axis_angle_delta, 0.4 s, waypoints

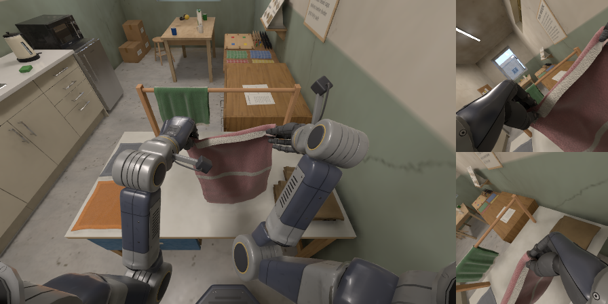R 502 -126 1299, 58 64 -50, 49 -77 -41, 0, tips 15 42 124, 22 53 126, 3 49 126, -12 47 122, -28 49 109. L 499 104 1272, 52 -9 -85, -84 14 -53, 0, tips 14 -37 124, 22 -50 126, 3 -51 126, -12 -47 121, -28 -49 109. Base. Head 0 48. Camera 112 0 1645, 67 0 -74, 0 -100 0

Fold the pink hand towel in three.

right position: 1.0 0.0 -3.2; rotation: 0.04 0.94 0.34 0.1; thumb: 0.7 4.3 -2.7; index: -0.4 -2.6 -1.4; middle: 0.3 -1.4 -0.9; ring: 0.0 0.0 0.0; little: 0.0 0.0 0.0
left position: 1.2 0.0 -2.9; gripper: 0.0; thumb: 0.8 -4.2 -2.4; index: -0.5 2.6 -1.4; middle: 0.2 1.3 -0.7; ring: 0.0 0.0 0.0; little: 0.0 -0.1 0.0
base: 0.0 0.0 0.0
head: 0.1 0.0
